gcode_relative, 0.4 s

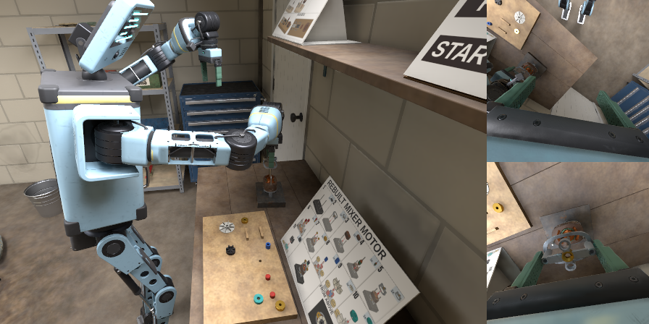R 568 -207 1012, -1 0 -100, 54 84 0, 87. L 432 12 1317, 0 0 -100, 0 100 0, 110. Base. Camera -54 -992 1547, 46 74 -48, 84 -54 -2

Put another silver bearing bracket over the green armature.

T1 G91 G1 X2.2 Y1.3 Z-13.7 A-0.3 B0.1 C0.1 S73.1
